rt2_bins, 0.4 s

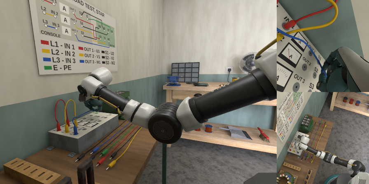R 671 -469 97, -5 -44 -89, 97 -23 6, 0, tips 18 36 106, 18 58 108, 7 44 66, -10 40 59, -21 40 53. Base. Camera 291 123 306, 25 -95 -17, -97 -25 -2

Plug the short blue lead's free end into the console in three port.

0 126 149 139 173 103 104 255 128 128 128 128 128 128 128 129 127 128 129 127 128 129 126 128 128 128
